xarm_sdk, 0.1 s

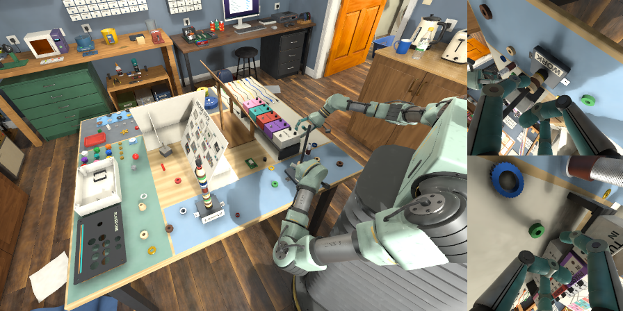R 568 -364 53, 42 51 -75, 48 58 66, 51, tips 0 29 102, 31 18 147, -31 18 147. L 412 -68 92, 33 -56 -76, -38 65 -65, 51, tips 0 -29 103, 31 -18 147, -31 -18 147. Base. Camera 198 604 857, 49 -52 -70, -76 -64 -5
right.set_servo_cartesian([567.5, -363.6, 53.4, 138.8, 0.2, 140.3])
right.set_gripper_position(303)
right.move_thumb(0.0, 28.8, 101.9)
right.move_index(30.6, 17.9, 146.8)
right.move_middle(-31.2, 17.6, 147.0)
left.set_servo_cartesian([412.1, -67.9, 91.9, -139.1, 0.2, -149.6])
left.set_gripper_position(303)
left.move_thumb(0.0, -28.5, 102.7)
left.move_index(30.9, -17.9, 146.8)
left.move_middle(-30.9, -17.9, 146.8)
base.move(0.0, 0.0, 0.0)

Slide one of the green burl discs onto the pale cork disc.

right.set_servo_cartesian([567.9, -363.8, 53.2, 138.8, 0.2, 140.3])
right.set_gripper_position(305)
right.move_thumb(0.0, 28.7, 101.9)
right.move_index(31.2, 18.1, 146.7)
right.move_middle(-31.1, 17.2, 146.8)
left.set_servo_cartesian([411.3, -66.3, 91.9, -139.2, 0.1, -149.6])
left.set_gripper_position(304)
left.move_thumb(0.0, -28.6, 102.6)
left.move_index(31.3, -17.7, 146.4)
left.move_middle(-31.1, -18.1, 146.8)
base.move(0.0, 0.1, 0.0)
